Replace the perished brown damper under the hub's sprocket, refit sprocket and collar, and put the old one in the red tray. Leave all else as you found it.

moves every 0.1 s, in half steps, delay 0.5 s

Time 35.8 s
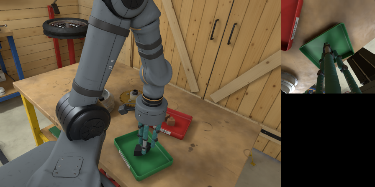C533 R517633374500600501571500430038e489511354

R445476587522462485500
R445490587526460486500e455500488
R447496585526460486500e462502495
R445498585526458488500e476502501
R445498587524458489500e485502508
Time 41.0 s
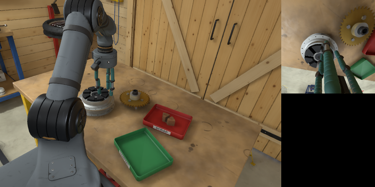C533 R469627447500600500592500540052e463532392

R525472508535502495500
R529478510537500495500
R533484513537500493500e488474444
R538486514536500491500
R547488513532502488500
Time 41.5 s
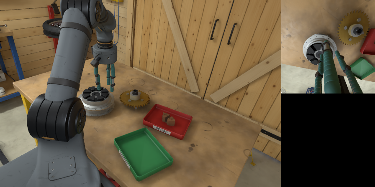C533 R470620448501599511592495540062e462524384

R563492515522502487500
R578498517503502490500
R577504515484502496500
R559508510471500502500
R544510506465500505500
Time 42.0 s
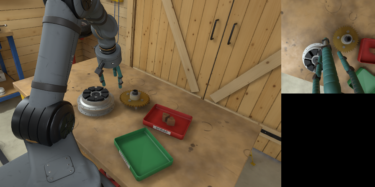C533 R479614451507590543591476535074e461517370

R534512503464502509500
R530516502464502511500
R526520500464500511500
R522524499468500512500
R512526500477500509500
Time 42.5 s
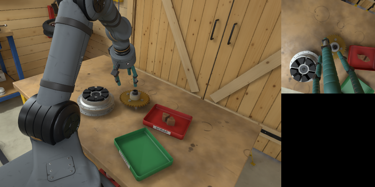C533 R497615454511593535590476536074e472522379

R504524499487500506500
R498518500495500503500
R498512500
R500506500
R502504500500500500500
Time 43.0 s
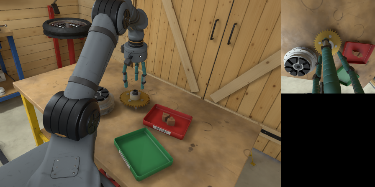C533 R504620454502600504592496539074e486536397

hold
hold
hold
R500514500
R502530500
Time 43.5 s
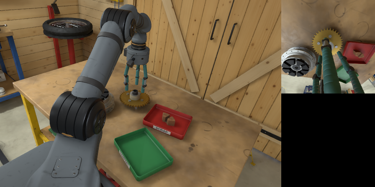C533 R504623454500600500592500540074e487539399

R502536500
R500532500
R498528500
R500524500
R500516500
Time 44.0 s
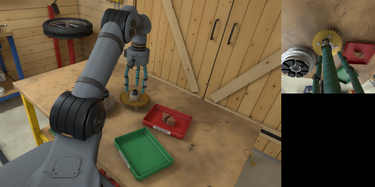C533 R504627454500600500592500540074e487540399

hold
hold
R500498500500500500460
R500500500500500500460
R502500500500500500460
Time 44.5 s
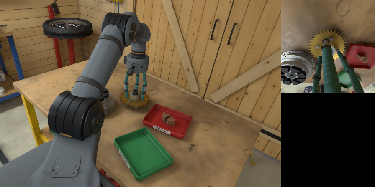C533 R504634454500600500592500540074e487542401

hold
hold
R500500500500500500460
R500500500500500500460
R500500502500500500460
R502500500500500500490
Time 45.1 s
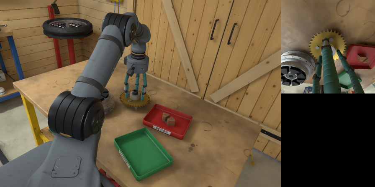C533 R505634454500600500592500540072e487542401

R502500500500500500490
R502500500500500500490
hold
hold
hold
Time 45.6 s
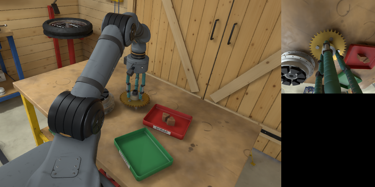C533 R504634454500600500592500540051e487542401

hold
R502482500
R502460502
R500430502
R494406497
R484396496
R469402492
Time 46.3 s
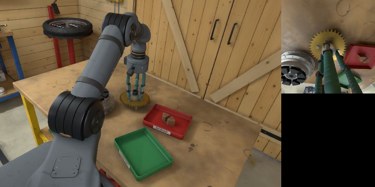C533 R504634454500600500592500540051e487542400

R440430483
R412456477
R395478471e426468469
R395488471e425472471
R397492469
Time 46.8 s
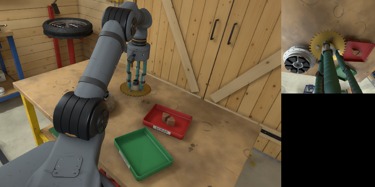C533 R503614454500600500592500540051e486535397

R401492472
R411496473
R423502477
R446508482
R467512489
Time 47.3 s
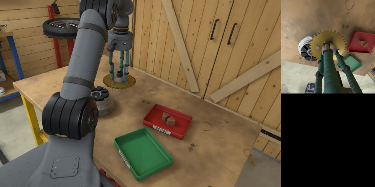C533 R479607448500600500592500540051e469526389

R487510494
R496506497
R500500498
R500498498
hold
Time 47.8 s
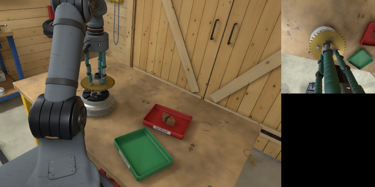C533 R459609443500600500592500540051e458524385

hold
hold
hold
hold
R501492496
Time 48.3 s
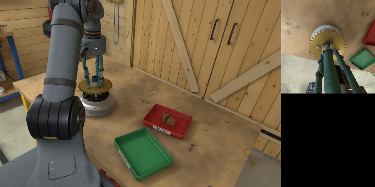C533 R458612443500600500592500540051e458524385

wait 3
R500496498
R500500498
R499504496
R499504496
R500504498
R500504498
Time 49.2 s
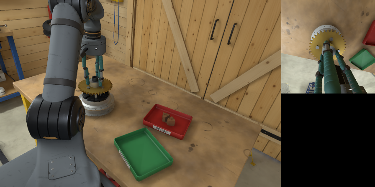C533 R458612442500600500592500540051e458524385

R500504498
R500504498
R500504498
R500504498
R500502498
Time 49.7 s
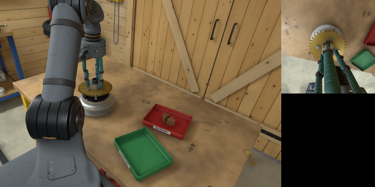C533 R458615442500600500592500540051e458525385

R500502498
R500504498
R498504498
hold
hold
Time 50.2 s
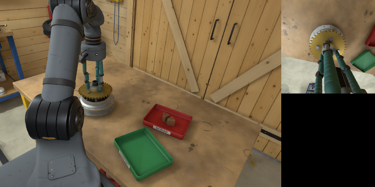C533 R458618442500600500592500540051e457525386

R500494500
hold
hold
hold
R500500500500500500521
hold
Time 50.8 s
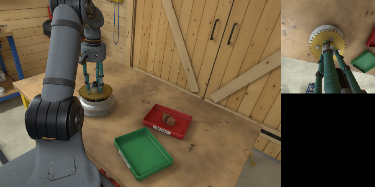C533 R458619442500600500592500540051e457526386

hold
hold
hold
R500500498
R500498498
R500484498
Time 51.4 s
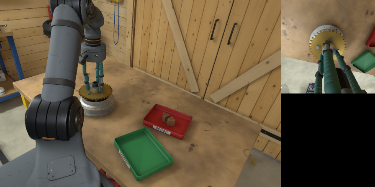C533 R458619442500600500592500540060e457526387

R500468498502502500500
R500448500508500499500
R500436502514500500540
R498434502522500499540
R499440504530500500540
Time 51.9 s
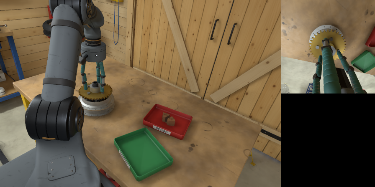C533 R458618442500600500592500540072e458525386

R499444504534500501540
R501444504534500501539
R501444504535500499500
R499444506533500499500
R499446504530500500500
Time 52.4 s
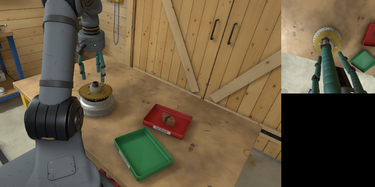C533 R458602443500599517592493539089e457516373

R499452504528500500500
R502464502522500501500
R500476502514500500500
R502488502
R500498502502500500500
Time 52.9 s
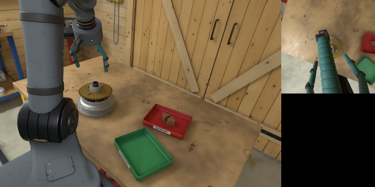C533 R458586444500587549592480534128e455509352

hold
hold
hold
hold
hold
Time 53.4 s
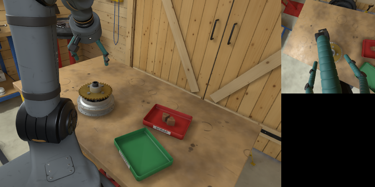C533 R458581444500582557592477532128e454508345

R500500502
hold
hold
hold
hold
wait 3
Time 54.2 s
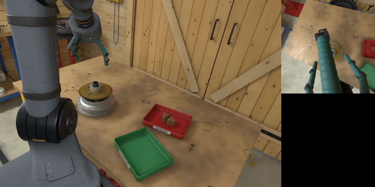C533 R458582445500582557592477532128e454508345

hold
hold
hold
hold
hold
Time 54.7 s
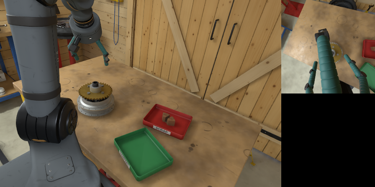C533 R458582444500582557592477532128e454508345

hold
hold
hold
hold
hold
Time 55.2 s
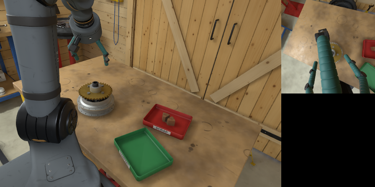C533 R458582444500582557592477532128e454508345

done
